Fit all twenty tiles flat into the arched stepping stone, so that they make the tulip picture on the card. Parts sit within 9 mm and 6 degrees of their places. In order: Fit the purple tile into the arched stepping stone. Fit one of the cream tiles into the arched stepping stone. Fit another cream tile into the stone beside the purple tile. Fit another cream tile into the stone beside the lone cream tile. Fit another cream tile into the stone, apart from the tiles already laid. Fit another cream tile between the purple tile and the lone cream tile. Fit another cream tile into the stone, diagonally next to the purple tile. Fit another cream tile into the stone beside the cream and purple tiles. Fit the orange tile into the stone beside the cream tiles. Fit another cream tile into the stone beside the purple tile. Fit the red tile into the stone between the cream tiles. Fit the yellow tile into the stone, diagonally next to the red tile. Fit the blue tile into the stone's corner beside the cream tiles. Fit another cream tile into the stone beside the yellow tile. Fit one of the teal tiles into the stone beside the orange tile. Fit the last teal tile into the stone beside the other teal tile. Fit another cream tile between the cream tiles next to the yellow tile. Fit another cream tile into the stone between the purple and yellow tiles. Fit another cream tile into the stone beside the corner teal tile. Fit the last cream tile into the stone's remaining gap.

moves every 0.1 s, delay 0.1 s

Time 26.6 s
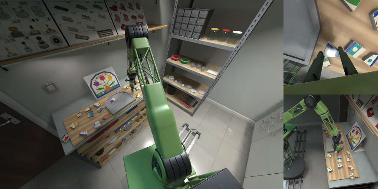C544 R469699469500600500513500599044e489538411

R448497489500504500500
R449501490500504500500
R452503491500504500500
R462506492500503500500
R473509495500502501500
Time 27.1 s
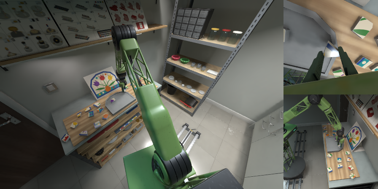C544 R442697464501600500521500598044e471539404

R486509498500502501500
R495506499
R499503499
hold
hold
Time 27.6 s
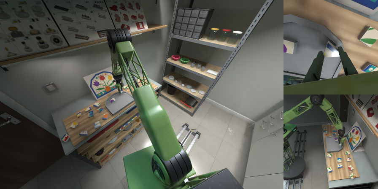C544 R434700462500600500524500597044e466542403

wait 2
R500501500
R500502500
R500503501
R500504500
R500505500
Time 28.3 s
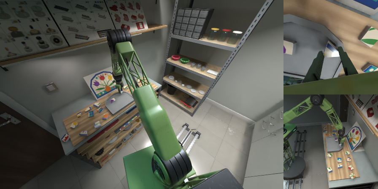C544 R435702462500600500524500597044e466543404

R500505500
R500505500
R500504500
R500504500
R500505500
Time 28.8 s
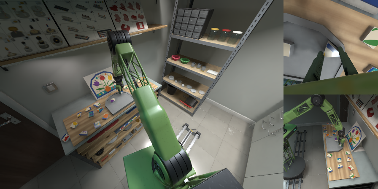C544 R434704462500600500524500597044e465545405

R500505501
hold
R500501501
hold
hold
hold
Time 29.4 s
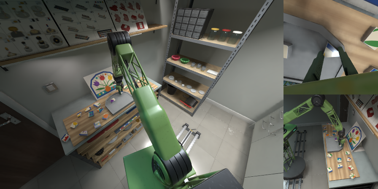C544 R434706463500600500524500597044e465546406

R500500500500500500510
R500500500500500500507
hold
hold
hold
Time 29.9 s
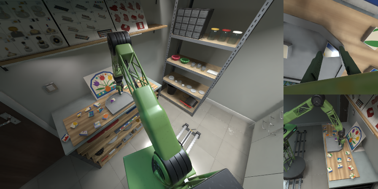C544 R434706463500600500524500597051e465546406

hold
R500495501
R502490502500501500500
R511484506500507500500
R520482512500514500528
R529486519500525500500
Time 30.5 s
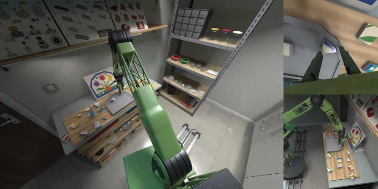C544 R439700466500600500534500594054e469542405

R536493523500534500500
R539499525500538500500
R540500525500538500500
R539500525500538500500
R540500525500539500500
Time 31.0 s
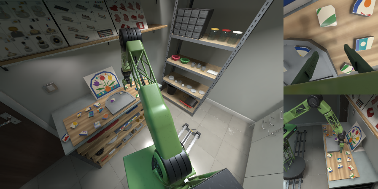C544 R458698477500600500583500556079e481543411

R540500525500539500500
R540500525500538500500
R539500525500538500500
R539500524500538500500
R540500525500538499500
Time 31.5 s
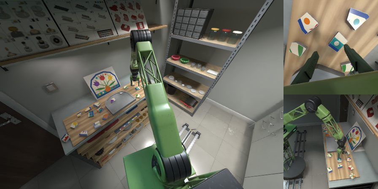C544 R481698493500600500598500479079e499547419

R540501524500539499500
R537505523501539500500
R533510521501537500500
R523517515500531500500
R512519508500524500500
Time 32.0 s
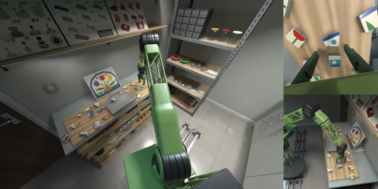C544 R499701504500600500565500424079e510552425

R505513503500516500500
R502507501501508500500
R501504501501503500500
R500501500
hold
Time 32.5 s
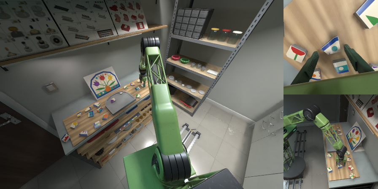C544 R501707505500600500548500412079e512558428

hold
hold
R500504500
R500507500500500500490
R500509500
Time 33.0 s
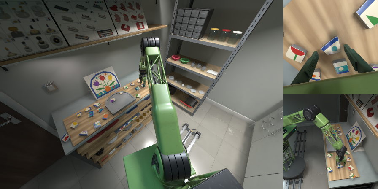C544 R501708505500600500548500412079e512558428

R500508500
R500507500
R500505500
hold
R500501500500500500480
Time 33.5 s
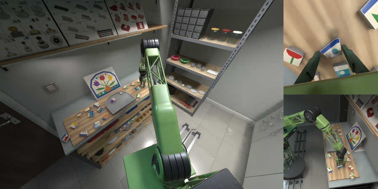C544 R501711505500600500548500412069e512561429

hold
hold
hold
hold
hold
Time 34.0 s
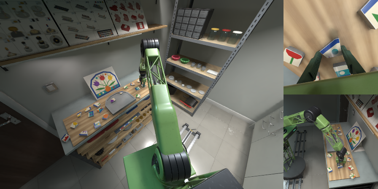C544 R501711505500600500548500412060e512561429

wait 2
R500494500
R500485499500499500500
R495472496500495500500
R488464492500490499500
R473469481499483499500
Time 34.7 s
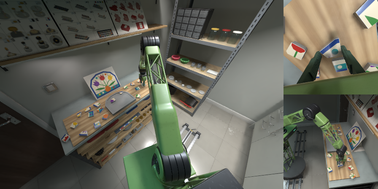C544 R499701503500600500555500416060e511553425

R459481472499478500500
R451492467500475500500
R450497465500474500500
R451500465499474500500
R450500466499474500500
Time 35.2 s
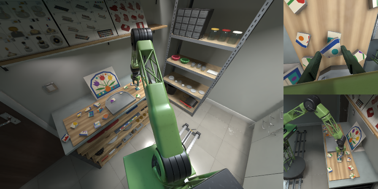C544 R477696488500600500584500446060e498544417

R450499465500474500500
R450499465500474501500
R450500465499474501500
R451500465499474500500
R450499465500474500500
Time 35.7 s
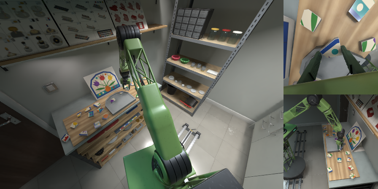C544 R449696468500600500600500493060e478539407

R450499465500474500500
R450500465500474500500
R451501465499475500500
R452501466499475500500
R455502469500475501500
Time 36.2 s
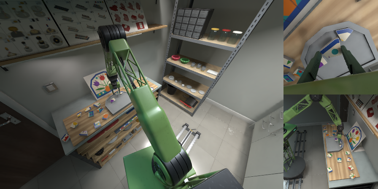C544 R422696449501600500591500541060e459537395

R464505475500479501500
R475508482500484500500
R486509491500489500500
R495507497500494500500
R499503500
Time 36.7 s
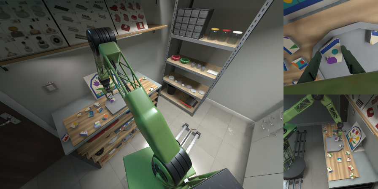C544 R407700439500600500573500568060e446540388

hold
hold
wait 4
R500500500
R501502500
R501503500
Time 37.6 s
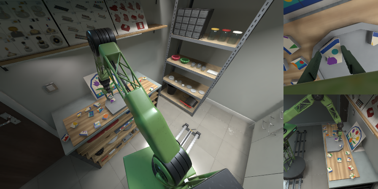C544 R407700439500600500573500568060e446540389

R500504500
R500505500
R500506500
R500505500
R500505500
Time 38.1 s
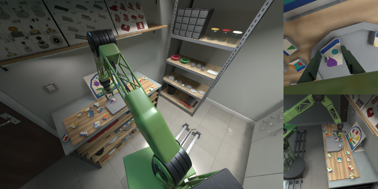C544 R407703439500600500573500568060e445541390

R500505499
R500506500
R500504500
R500502500
hold
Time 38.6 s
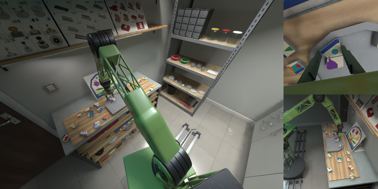C544 R407705439500600500573500568060e445543390

hold
R500500500500500500510
R500500500500500500507
hold
hold
hold
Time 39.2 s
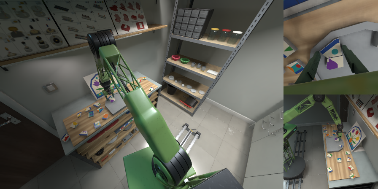C544 R407705439500600500573500568067e445544391

hold
R501493501
R503486503
R511480513500501500500
R520480526500502500511
R530487539500503500500
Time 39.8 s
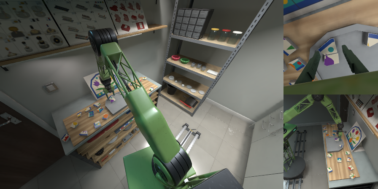C544 R411699443500600500574500568067e448540390

R536495546500504500500
R539500550500504500500
R540501550500505500500
R540500549500505500500
R539501549500504500500
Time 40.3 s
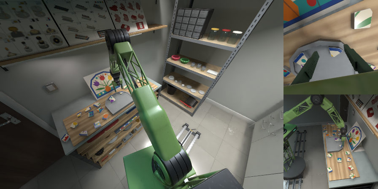C544 R431696469500600500579500562078e463543403

R539500549500504500500
R539500550501505500500
R539501550501505500500
R539501549500504500500
R538505547500504500500
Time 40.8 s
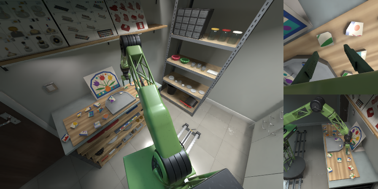C544 R452697496500600499584501555078e480552416

R534510544501504500500
R523518530501504500500
R512523515501503500500
R504519505
R501511502500501499500
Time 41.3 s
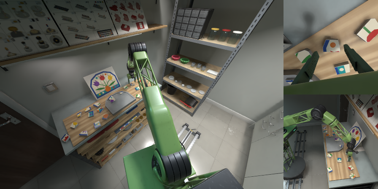C544 R465705512500600499587501549078e490566427

R500504500
hold
hold
hold
hold
R499504500
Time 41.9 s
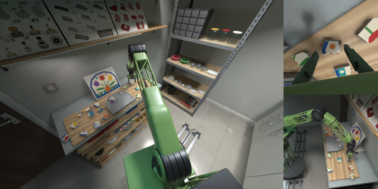C544 R465707512500600499587500549078e490568428

R498507500501500500490
R498509500
R500508500
R500507500
R500506500
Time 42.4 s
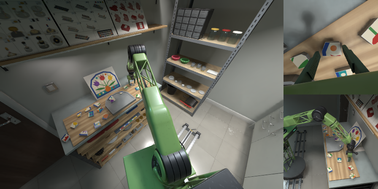C544 R465710512500600500587500549068e489571429

hold
hold
R500500500500500500480
hold
hold
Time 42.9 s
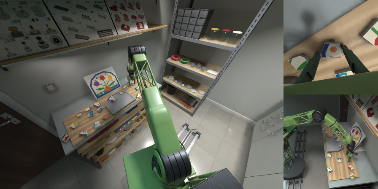C544 R465711512500600500587500549060e489571429

hold
hold
hold
R500494500
R500486499500501500500
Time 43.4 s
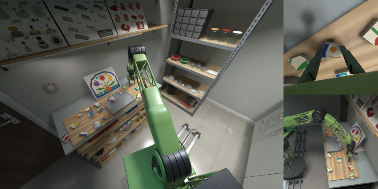C544 R465711512500600500587500549059e489571429

R497474496500505500500
R492466490500509500500
R483469477500515500500
R474479464499520500500
R468490457499523500500
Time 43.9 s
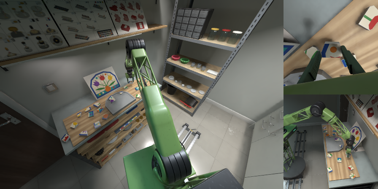C544 R459697505500600501595500532059e487560423

R466496454500524500500
R466499454500524500500
R466500454499523500500
R466500455499523500500
R466499455500523501500
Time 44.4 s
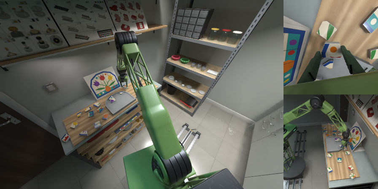C544 R439696477500600500599500483059e471545408

R467500455500523501500
R470502458499523500500
R476506467499519500500
R483509478500515500500
R491508488500510500500
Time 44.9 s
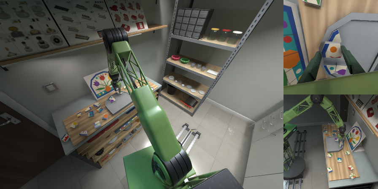C544 R425698458500600500585500447059e460541399

R496506495499505500500
R499504499
hold
hold
hold
hold
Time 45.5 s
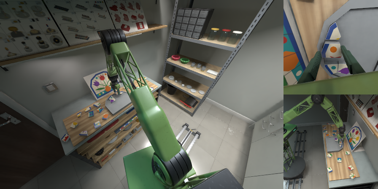C544 R424700457500600499583500444059e459542399

hold
R501501500
R501502501
R500504501
R500504500
R500505500
R500504500
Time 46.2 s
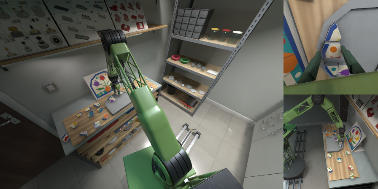C544 R424702457500600499583500444059e458544400

R500505500
R500505500
R500505500
R500504500
R500503501
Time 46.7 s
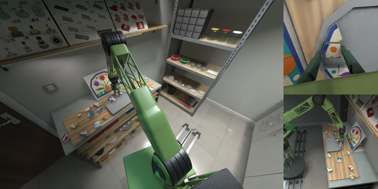C544 R424705457500600499583500444059e458546401

R500502502
R500501502
hold
hold
R500500500501500500510
R500500500500500500507
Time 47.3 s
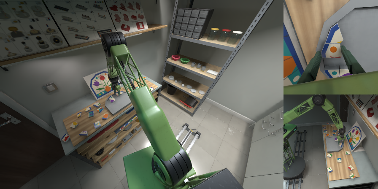C544 R424705457500600499583500444059e458546402

R500500500500500500500
hold
hold
hold
R502494501
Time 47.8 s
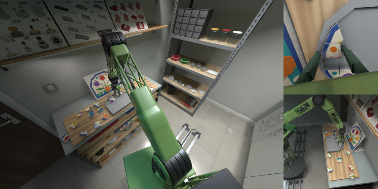C544 R424705458500600500583500444066e458546402

R506487503
R519484509500502500500
R532485517500504500500
R545491525500506500500
R552497528500508500500
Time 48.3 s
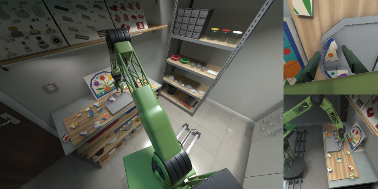C544 R437698465500600500579500439066e468541404

R555501530500510500500
R556500529500510500500
R556500529500510500500
R555501530500510500500
R553504529500509500500
